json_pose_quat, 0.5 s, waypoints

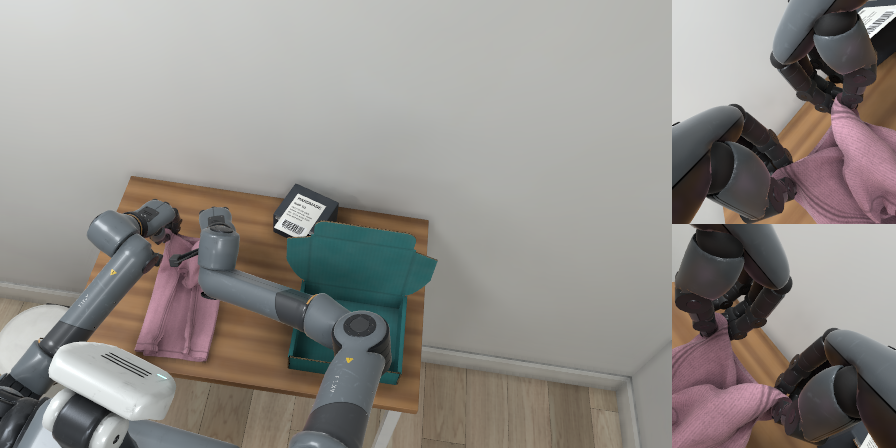R 646 130 97, 19 3 -98, 88 44 18, 0, tips 16 44 121, 25 58 125, 6 58 124, -13 52 121. L 627 232 96, 18 2 -98, -96 20 -17, 0, tips 17 -44 121, 25 -59 124, 6 -58 124, -13 -53 121. Base. Camera -120 -246 1323, 58 9 -81, 25 -97 8
{"right": {"position": [0.646, 0.130, 0.097], "rotation": [0.073, 0.526, 0.845, 0.063], "gripper": 0.000, "thumb": [0.016, 0.044, 0.121], "index": [0.025, 0.058, 0.125], "middle": [0.006, 0.058, 0.124], "ring": [-0.013, 0.052, 0.121]}, "left": {"position": [0.627, 0.232, 0.096], "rotation": [0.077, -0.631, 0.771, -0.050], "gripper": 0.000, "thumb": [0.017, -0.044, 0.121], "index": [0.025, -0.059, 0.124], "middle": [0.006, -0.058, 0.124], "ring": [-0.013, -0.053, 0.121]}, "base": [0.000, 0.000, 0.000]}

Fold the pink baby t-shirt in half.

{"right": {"position": [0.614, 0.125, 0.118], "rotation": [0.106, 0.523, 0.841, 0.091], "thumb": [0.020, 0.065, 0.111], "index": [0.024, 0.042, 0.118], "middle": [0.006, 0.050, 0.121]}, "left": {"position": [0.595, 0.226, 0.117], "rotation": [0.115, -0.628, 0.767, -0.073], "thumb": [0.020, -0.062, 0.112], "index": [0.024, -0.043, 0.118], "middle": [0.006, -0.050, 0.121]}}
